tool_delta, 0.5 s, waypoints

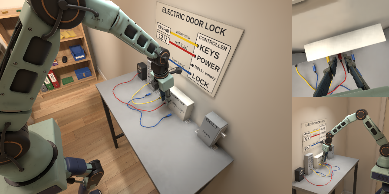R 105 542 550, 21 97 13, 52 0 -85, 28. Base. Camera 615, 0 69 72, 100 0 0

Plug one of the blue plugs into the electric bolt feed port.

R477541479501502500500
